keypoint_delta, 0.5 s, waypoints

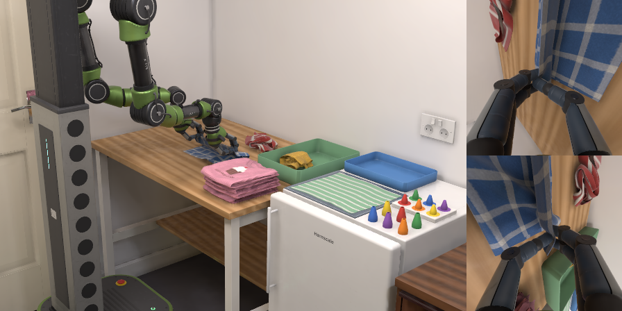R -9 897 2634, 55 70 45, 54 -71 45, 0, tips 0 4 141, 12 11 146, -12 12 146. L -162 896 2825, 56 70 45, -55 71 -44, 0, tips 0 -9 139, 12 -11 148, -12 -11 147. Base. Camera 956, 0 33 94, 100 0 0

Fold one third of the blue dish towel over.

R499503499500500499501500499t500520485i500475487m500475487 L498503500499500500499500500t500482486i500527485m500527485
